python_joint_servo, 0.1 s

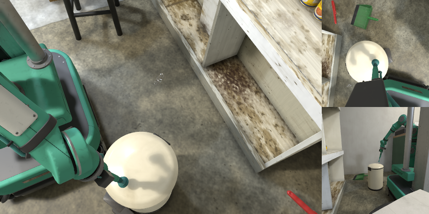R joints -31 0 33 103 1 40 -8, 464 284 418, 10 19 -98, 35 -93 -14, 40. Torso joints 64. Camera 613 336 1173, -39 18 -90, 41 91 0
arm.servo_j([-0.543, -0.006, 0.568, 1.795, 0.014, 0.705, -0.138])
arm.gripper.move(0.040)
torso.move(0.064)

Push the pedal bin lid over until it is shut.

arm.servo_j([-0.542, -0.077, 0.520, 1.829, -0.037, 0.809, -0.142])
